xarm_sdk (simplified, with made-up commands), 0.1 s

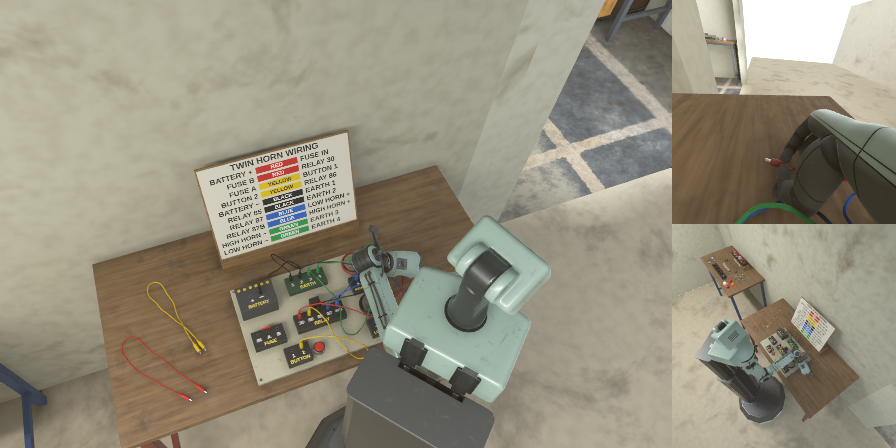R 500 242 22, 43 19 -88, 42 -91 0, 0, tips 22 42 129, 25 65 131, 8 53 78, -13 50 70. Base. Camera -411 11 1574, 49 26 -83, 51 -86 3
arm.set_servo_cartesian([500.3, 242.2, 21.5, 179.9, -28.1, 24.7])
arm.set_gripper_position(0)
arm.move_thumb(22.1, 41.9, 128.6)
arm.move_index(25.3, 65.0, 130.8)
arm.move_middle(8.3, 52.9, 78.2)
arm.move_ring(-13.3, 49.7, 69.8)
base.move(0.0, 0.0, 0.0)

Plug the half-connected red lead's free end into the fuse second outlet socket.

arm.set_servo_cartesian([500.3, 242.2, 33.4, 179.8, -28.2, 24.7])
arm.set_gripper_position(2)
arm.move_thumb(22.4, 45.0, 127.4)
arm.move_index(25.8, 61.6, 128.8)
arm.move_middle(8.3, 53.2, 79.6)
arm.move_ring(-13.3, 50.3, 70.5)
base.move(0.2, 0.0, 0.0)
